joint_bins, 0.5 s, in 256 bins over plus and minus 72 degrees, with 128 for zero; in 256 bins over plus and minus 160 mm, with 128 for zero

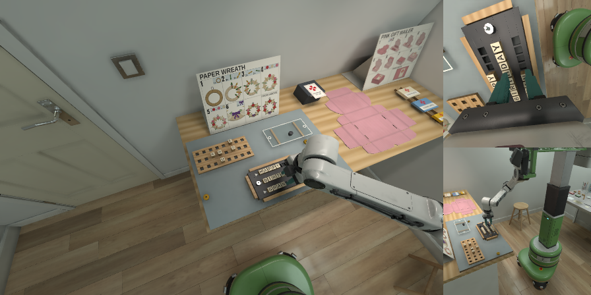R joints 103 59 -131 134 40 -88 -41, 586 -143 91, 1 0 -100, -100 9 -1, 34. Torso joints 586. Base. Head -20 61. Camera 504 172 670, 46 -17 -87, -34 -94 0

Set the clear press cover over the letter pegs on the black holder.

119 115 157 106 137 118 157 93 128 128 128 128 128 128
